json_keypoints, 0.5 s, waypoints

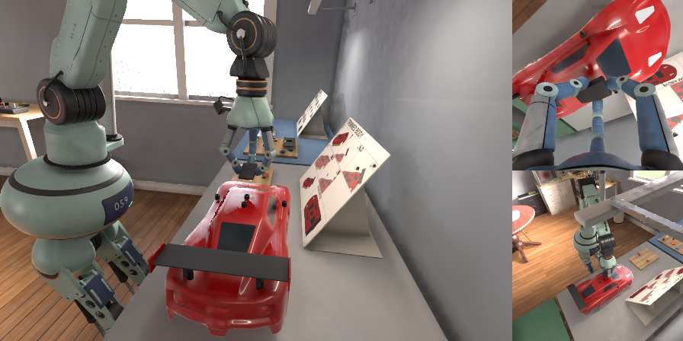R 487 -140 222, 0 0 -100, 87 49 0, 31, tips 0 -24 146, 19 11 145, -21 12 145. Base. Camera 559 -661 432, -10 92 -38, 99 13 4
{"arm": {"points": [486.5, -140.0, 342.2, 464.9, -152.9, 222.2, 509.1, -128.0, 222.3], "thumb": [0.0, -23.9, 145.5], "index": [19.2, 11.2, 144.8], "middle": [-20.9, 12.0, 145.4]}, "base": [0.0, 0.0, 0.000]}

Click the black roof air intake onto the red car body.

{"arm": {"points": [490.9, -187.9, 337.5, 475.6, -198.1, 217.5, 507.1, -180.4, 217.5], "thumb": [0.0, -7.5, 139.1], "index": [3.0, 1.2, 136.8], "middle": [-3.1, -2.3, 135.4]}}
